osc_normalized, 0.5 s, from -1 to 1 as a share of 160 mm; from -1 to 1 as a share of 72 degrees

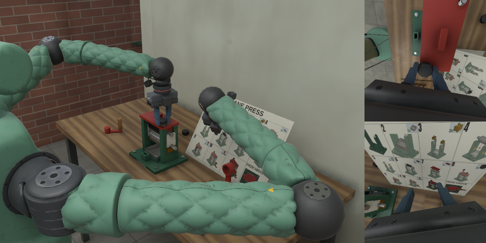R 736 -292 204, 57 6 -82, 9 -100 -1, 58. L 683 -44 207, 0 1 -100, 92 -40 0, 35. Base. Camera -270 -845 784, 73 54 -42, 60 -80 0

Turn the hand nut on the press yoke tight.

[0.000, 0.000, 0.000, 0.000, 0.000, 0.000, -0.06, 0.000, 0.000, 0.000, -0.004, 0.004, -0.793, 0.55, 0.000, 0.000, 0.000]
